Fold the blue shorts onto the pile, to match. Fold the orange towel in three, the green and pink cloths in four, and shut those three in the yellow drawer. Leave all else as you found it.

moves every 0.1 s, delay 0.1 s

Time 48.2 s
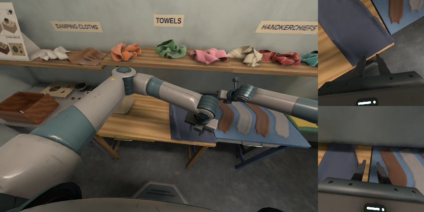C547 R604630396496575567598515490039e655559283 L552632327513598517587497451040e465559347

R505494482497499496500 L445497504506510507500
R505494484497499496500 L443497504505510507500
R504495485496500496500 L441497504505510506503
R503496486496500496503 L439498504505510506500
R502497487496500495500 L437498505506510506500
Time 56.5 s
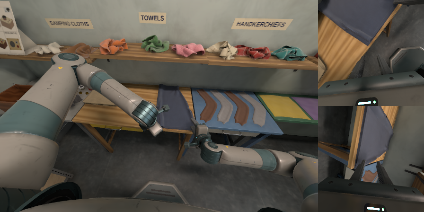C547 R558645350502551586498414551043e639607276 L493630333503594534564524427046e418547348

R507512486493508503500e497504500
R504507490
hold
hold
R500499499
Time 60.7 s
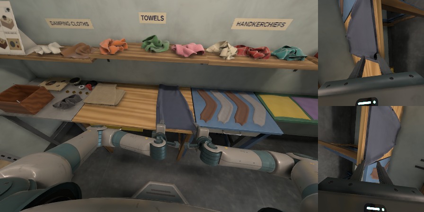C547 R560649346508557582505418557043e638609276 L507649351508557582494582443046e421623317

R499513499 L500513499
R499519499 L499519499
R499520499 L499520499
R499521499 L499521499
R499520499 L499520499
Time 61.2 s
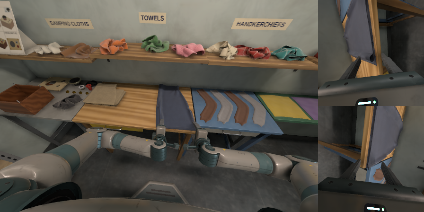C547 R560654346508557582505418557079e638611274 L507654351508557582494582443080e420624315

R499514499 L499515499
hold
hold
hold
hold
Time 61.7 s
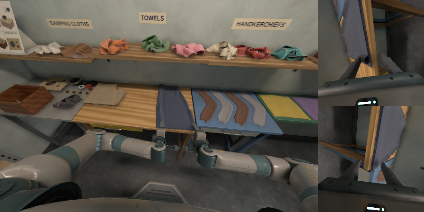C547 R560659346508557582505418557079e637613273 L507659351508557582494582443080e419626313

R499506498 L499506498
R499512496 L499512497
R499516495e497504497 L499516495
R499515495 L499515495
R499511496 L499512496
R499508496 L499508497
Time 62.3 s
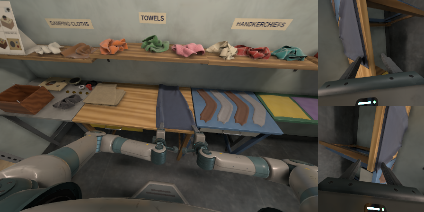C547 R560663345508557582505418557079e637614271 L507663350508557582494582443080e419627311

R499505497 L499504498
hold
L499501498
R499501497 L499501497e501498502
R499501495 L499501496
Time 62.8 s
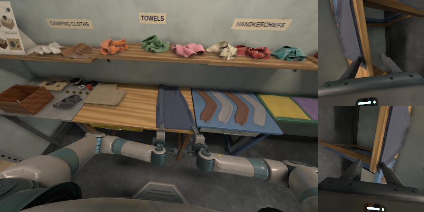C547 R560665344508557582505418557080e637615271 L507666350508557582494582443080e419628310

R499501493 L499501494
R498501491 L499501492
R498500489 L499501489
R498500487 L498501487
R499501486 L498501486
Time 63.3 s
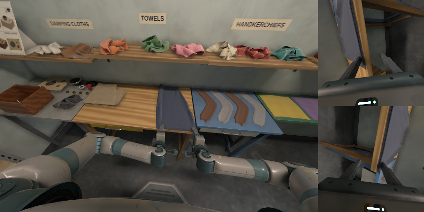C547 R560666342507557582505418556080e637615270 L507666348508557582494582444080e419628310

R499501484 L498501484
R498501483 L498501484
R498500486 L498501487
hold
hold
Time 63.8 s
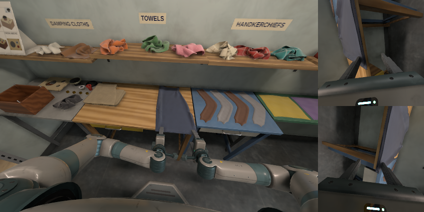C547 R559666337507557582505418557080e637617267 L507666343508557582494582444080e419630308

R500501498
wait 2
R500499499 L500499499
R500498500499500500491 L500498499499500500491
R500496501 L500496500
R500496501499500500486 L499496501499500500486
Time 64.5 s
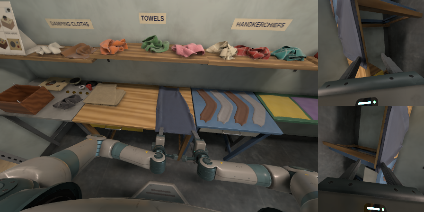C547 R559665337507557582505418557075e637617267 L507665342508557582494582444076e419630307

R500496501 L499496502
R501498501499500500491 L499498502499500500491
R501496503 L499496503
R501494504499501500490 L500495504499500500490
R501493505 L500493505
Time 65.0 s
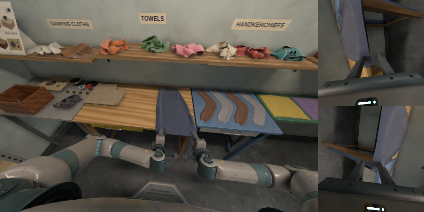C547 R559664337507557582505418557053e637616267 L507664343508557582495582444053e419630308

R501492505500501499491 L500493505499500500491
R500492505500500499500e501495508 L500492505
R500492505500500500491 L500492505500499500491
R500492504 L500492505
R500492504500500500490 L500492504500500500490
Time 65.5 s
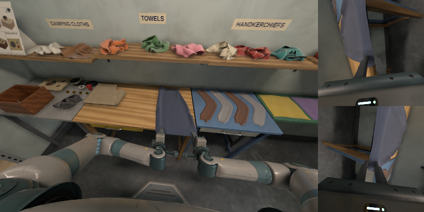C547 R559661339508557582505418557025e637615269 L507661344508557581494582443025e419629310

R500491504 L500491504500500500500e501494508
R500491504 L499491505
R500493503 L499493504
hold
hold
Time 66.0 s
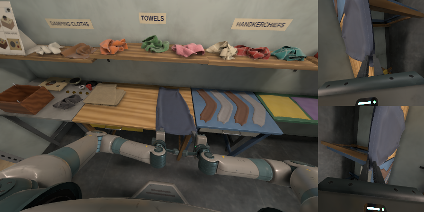C547 R559658340508557581505418557015e637614271 L507658346508558581495582443015e420627312

R500498499500500500493 L500499500500500500493
R500499499500500500493 L500499500500500500493
R499499499500500500494 L500499500500500500493
hold
R499499500500500500495
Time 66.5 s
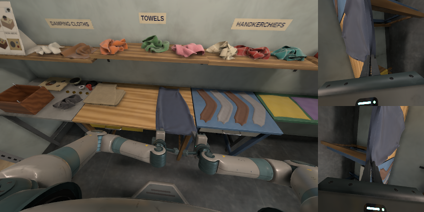C547 R560658340508558581505418557005e638613271 L507658346508558581494582443003e420627312

hold
hold
hold
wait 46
R499501497502500500500 L499501497502500500500
R499503494504500499513 L499503494504500499512
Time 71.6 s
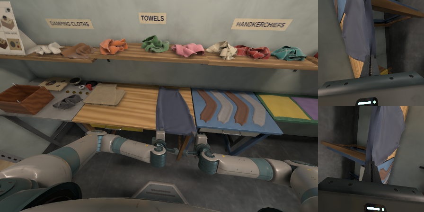C547 R559658340508558581506418557002e637613271 L507658346508558581494582443003e420627312

R499505492505500499500 L499505493505500499500
R499505492505500499518 L499505493505500499511
R499504494505500500500 L499505494505500500500
R499504496506500500514 L499505496506500500514
R499504498509500499500 L499504497509500499500
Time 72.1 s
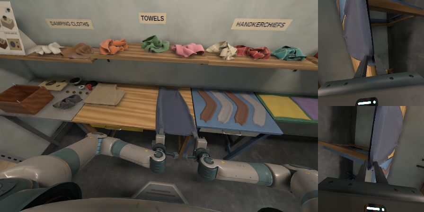C547 R559660338508552585505415552039e637616268 L507660344508552585495585448040e420629310

R499505499512500499506 L499504498512500498506e497510486
R499505499515500498500 L499504499515500498500e495516478
R499504499516500498506 L499504499516500498506e495518472
R499504499517500498500 L499505499516500499500e496516476
R499503500517500499506 L499504500517500499506
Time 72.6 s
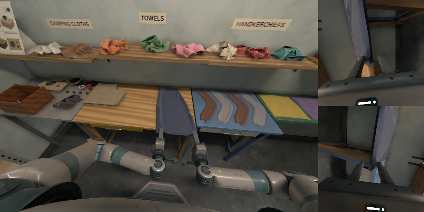C547 R559662338509537593503407537052e635620263 L507662344509537593497593463053e419633303

R499504501516500498500 L500504501517501499500
R499504502516500498512e491510496 L500504502517501498512e501509486
R499504502516500498500 L500504503516501498500e502508487
R499503503516500499500 L500504503515500498500
R500502502512499499500 L500502502511500499500
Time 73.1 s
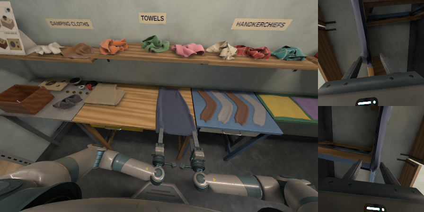C547 R559664339510515598501401515070e632624260 L507664345509515598499599485071e419637297

R500501501
hold
L499500499501500500500
hold
hold
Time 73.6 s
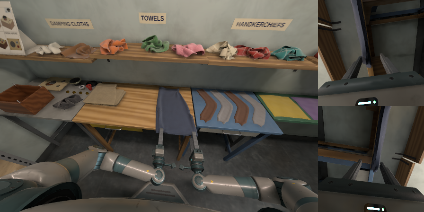C547 R559664340509507599501400507070e630626259 L507664345509507599499600493071e420639295

hold
R499496499 L500496499
R499494500500500500491 L499494500500500500491
R500492500 L499492500
R500491500500501500491 L499491500500500500491
R500491500 L500491500
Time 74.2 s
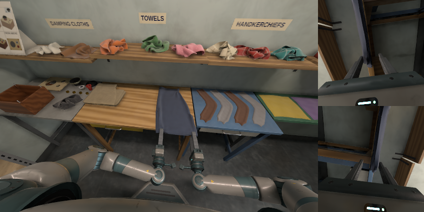C547 R559663340509507599501400507061e630626259 L507663345509507599499600493062e420638295

R499491500500500500491 L500491500500500500491
R499492500 L500492500
R500492500500500500491 L499493500500500500491
R500493500 L499493500
R500493500500500500491 L499493500500500500491e498501497
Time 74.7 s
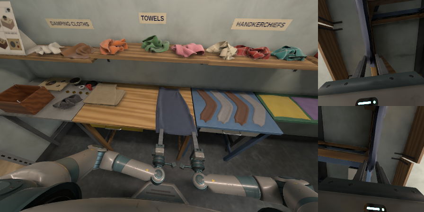C547 R559660340509507599501400507034e631625260 L507660346509507599499600493034e419638296

R499493500 L500493500e498502496
R499494500501500499490 L500494499501500500490e498501497
R499494500 L500495499
R500495500 L499495499
R500496500500500500500
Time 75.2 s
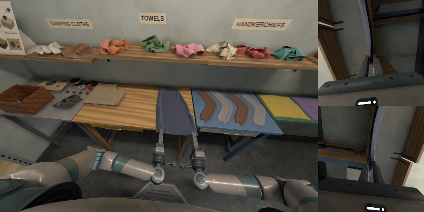C547 R559658340509507599500400507015e632625260 L507658346509507599499600493016e419638295

hold
hold
R499499499500500500492 L499499500500500499492
R499499499500500500492 L499499500500500499492
R499499499500500500493 L499499500500500500494
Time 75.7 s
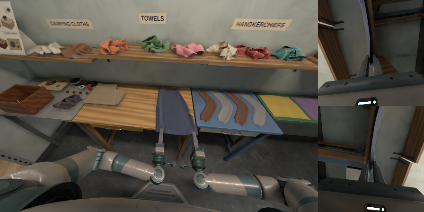C547 R560657340509507599501400507006e632624260 L507657346510507599499600493013e419638295

L500499499500500500494
L500499499500500500494
hold
R500499499500500500490
hold
hold
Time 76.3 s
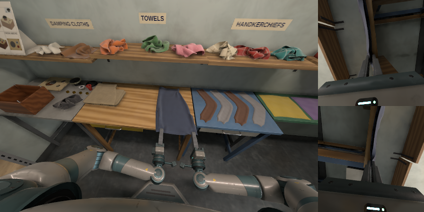C547 R560657340509507599501400507005e632624260 L507657346510507599499600493012e419638295

hold
hold
R499499500
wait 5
R500491503497500500500 L499491503497500500500
R500482508495500501500 L500483507494500501500
R501474512492500501500e510485514 L500475511492500501500
R501472514491500501500e510484517 L500472513491500501500
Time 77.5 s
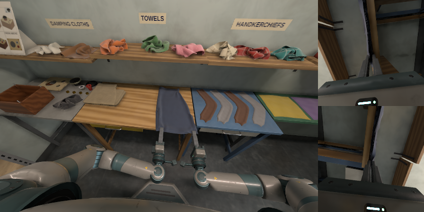C547 R560654342510511599501401510005e633623261 L507655347510511599499599489012e418637296

R501470515491500501500e509483519 L500470514491500501500
R501469515491500501500e508483519 L501469514491500501500
R501468516491500501500 L501467515491500501500
R501467516491500501500 L501467516491500501500e504495509
R501466517491500501500 L501466517492500500500e506495509
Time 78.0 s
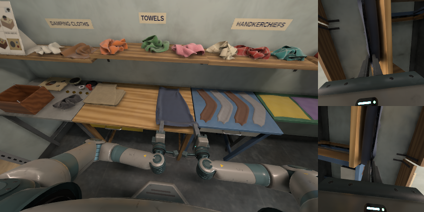C547 R560643348509523597502403523005e636617267 L508643353509524597497597477012e418633303

R501464519492500501500 L501465518493500500500
R501463521492500500500 L501463520494500500500
R501462523493500500500 L502462522493500501500
R501461524493500500500 L502461524493500501500
R502460524493500501500e501471532 L502460525493500501500
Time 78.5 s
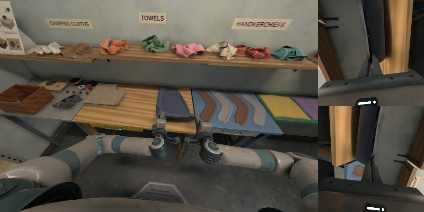C547 R561629356509534594503406534005e638609277 L508629361509534594497594466012e421630309

R502459525493500501500 L501459525493500501500
R502458525493500501500 L502458525493500500500
R501457525492500501500 L502457525493500500500e516472530
R501456525492500501500 L502456525493500500500
R501455524493500501500 L501455524493500501500
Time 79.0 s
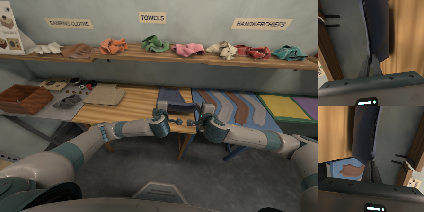C547 R562611367508544589504410544005e638595291 L509612372509544589496590456012e428619322

R501455522493500500500 L501455522493500501500
R501455519493500500500 L501454520494500501500e516465529
R501454517493500500500 L501454517494499500500e514462529
R501454515 L501454515e509456530
R500453514 L500453514e500446532
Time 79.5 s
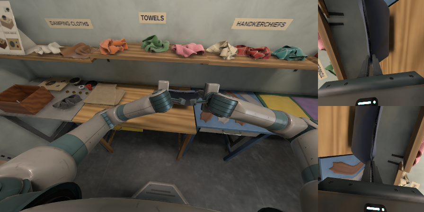C547 R563596375508552585505414551005e637584299 L510596380508552585495586449012e433608331

R500453513500500500500 L500453513501500500500e494439531
R500452512 L500452512e493439528
R500451512502500500500 L500451511e493442524
R501451511 L500450511501500500500e495447520
R501450511502500500500 L500449511502500500500e498450516
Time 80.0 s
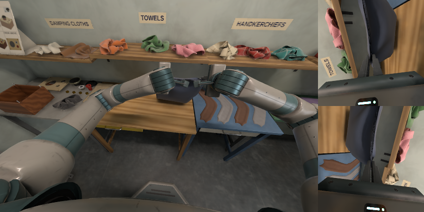C547 R563578380508552585505414552005e636573306 L511578385508551585495586449012e433586343

R500449510502500500500 L500449510e499454513
R500448510502500500500 L500449509502500499500e501457510
R500448509502500500500 L500448509502500499500e499451509
R500447508502500499500 L500447508e494443508
R500447507502500499500 L500446507502500500500e490433506
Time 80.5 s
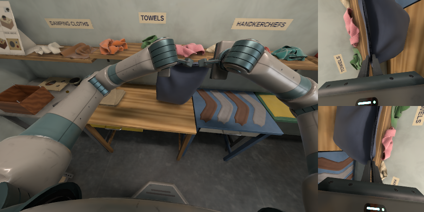C547 R564558385508550586505413550005e634561310 L511558390508550586496587450012e433567348

R499446506502500499500 L499446506502501500500
R499445505502501500500 L499445505502501500500e487428498
R499445504502500500500 L499445504e485426494
R499447503502500500500e495463504 L499446503502500499500e485426491
R499460501502500500500e498469500 L499460500e490449492
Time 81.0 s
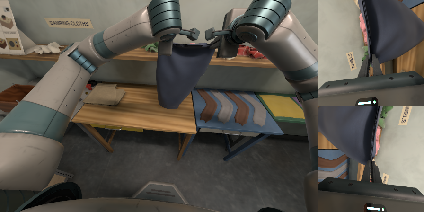C547 R564537388508548587505412548005e630548314 L512537393508548588495588453012e430539349

R500476499 L499477499
hold
L499497500
hold
hold
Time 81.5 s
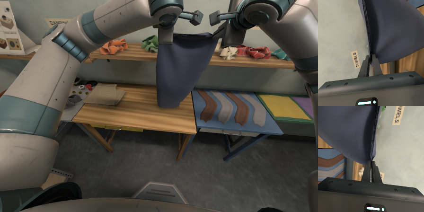C547 R564530388508547588505412547005e630540314 L512530393508547588496588453012e427526347

hold
hold
R499498497
hold
hold
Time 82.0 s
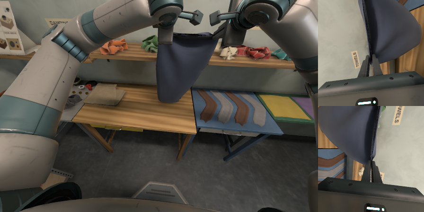C547 R564530388508547588505412547005e630540314 L511530393508547588496588453012e427526347

hold
hold
hold
hold
hold
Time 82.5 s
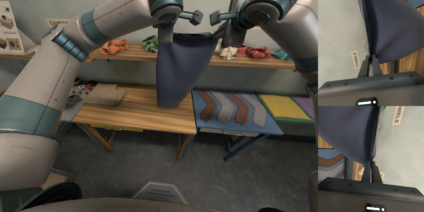C547 R564529388508547588505412547005e630540314 L511530393508547588496588453012e427526347

hold
hold
hold
hold
hold
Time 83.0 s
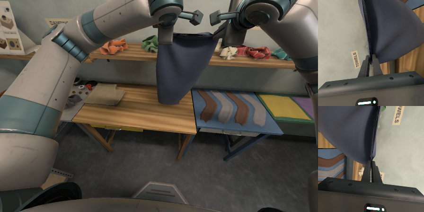C547 R564529388508547588505412547005e630540314 L511530393508547588496588453012e427526347

hold
hold
hold
hold
hold
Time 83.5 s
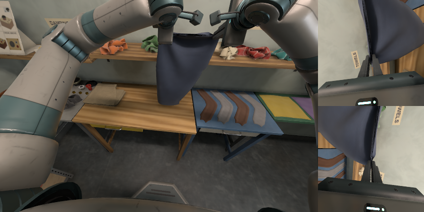C547 R564529388508547588505412547005e630540314 L511530393508547588496588453012e427526347

hold
hold
hold
hold
hold
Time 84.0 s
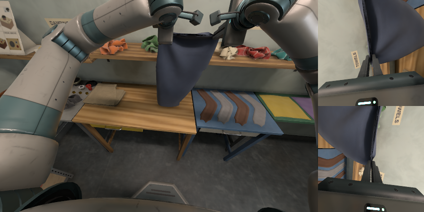C547 R564529388508547588505412547005e630540314 L511530393508547588496588453012e427526347

hold
hold
hold
hold
B499501500
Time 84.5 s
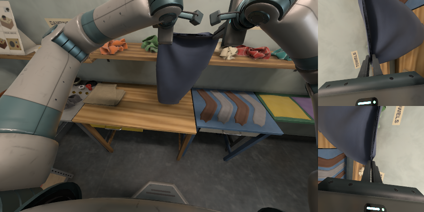C547 R564529388508547588505412547005e630540314 L511530393508547588496588453012e427526347

B498507500
B495518499
B491529499
B488539500
B485547500
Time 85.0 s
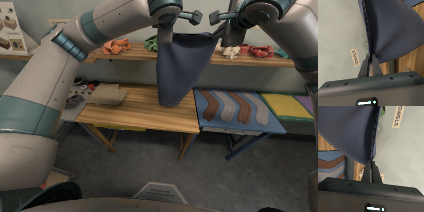C547 R563530388508547588505412547005e630540314 L511530393508547588495588453012e427526347

B483555499
B481560499
B480564499
B480566499
B480566499
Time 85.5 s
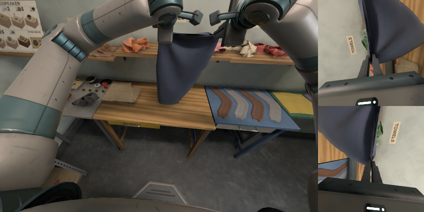C547 R564530388508547588505412547005e633540315 L511530393508547588496588453012e430526348

B480565500
B481562500
B482557500
B484550499
B487542499
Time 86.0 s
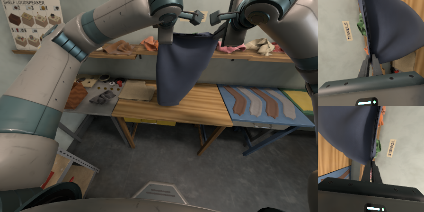C547 R564529388509547588504412547005e634540315 L512530393509547588496588453012e431526348

B490532500
B493522500
B497511500
hold
hold
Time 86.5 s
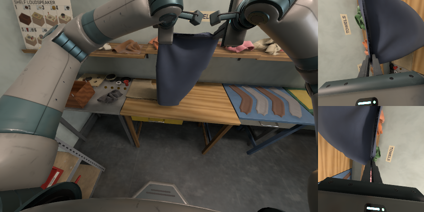C547 R564529388509547588504412547005e631540314 L512530394509547588496588453012e428526347

hold
hold
hold
hold
hold
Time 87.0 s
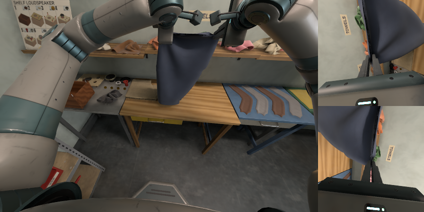C547 R564529388508547588505412546005e630540314 L511530393508547588496588453012e427526347

hold
hold
hold
hold
hold
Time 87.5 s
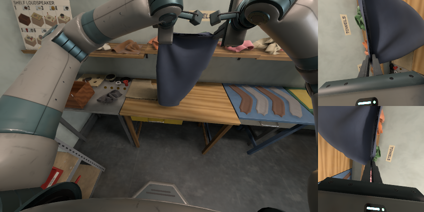C547 R564529388508547588505412547005e630540314 L511530393508547588496588453012e427526347

hold
hold
hold
hold
hold
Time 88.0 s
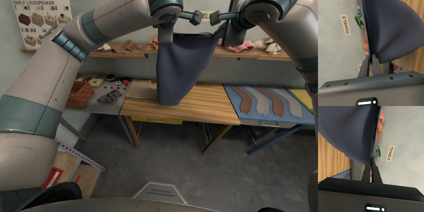C547 R564529388508547588505412547005e630540314 L511530393508547588496588453012e427526347

hold
hold
hold
hold
hold
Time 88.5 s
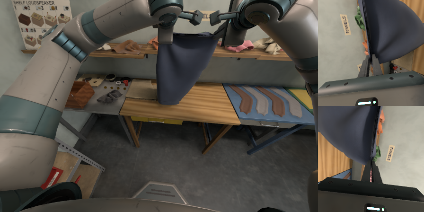C547 R564529388508547588505412547005e630540314 L511530393508547588496588453012e427526347

hold
hold
hold
hold
hold
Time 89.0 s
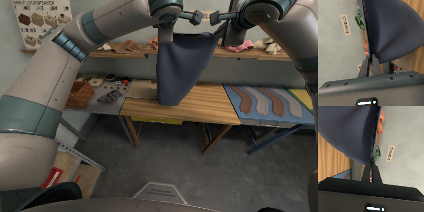C547 R564529388508547588505412547005e630540314 L511530393508547588496588453012e427526347

hold
hold
hold
hold
hold
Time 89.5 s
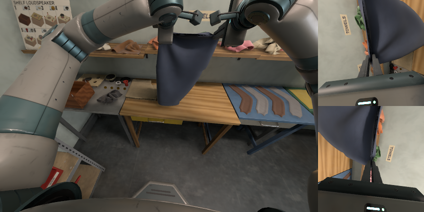C547 R564529388508547588505412547005e630540314 L511530393508547588496588453012e427526347

hold
hold
hold
hold
hold
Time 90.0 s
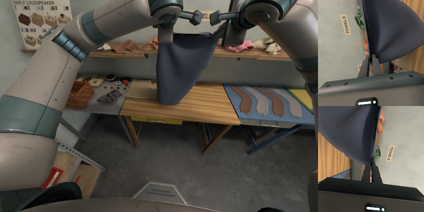C547 R564529388508547588505412547005e630540314 L511530393508547588496588453012e427526347

hold
R493499484497500500500e501486498 L493499483498500500500e492487496
R487499469494500500500e502470494 L487499468495500500500e485472491
R481499456492500500500e502456491 L481498455492500501500e479459486
R479499452490500501500e500452490 L478498451491499501500e477454482
R479500456490500501500e497454491 L477500455490499501500e478458481
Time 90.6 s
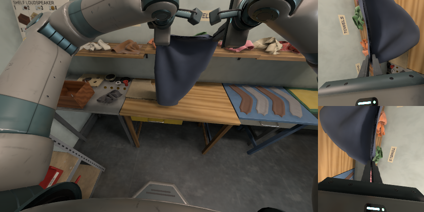C547 R560530377508552585505415552005e631529312 L507530382508552585495585448012e422516343

R480501462489500501500e494458492 L478501461490499501500e478463481
R480502469489499501500e492462494 L479502468489500501500e478469481
R480503475489499501500e490465495 L480503474489500501500e478472481
R479506481491500501500e490469496 L480506480491500501500e476477482
R479512485493500501500e490473497 L479511485493500501500e476483483
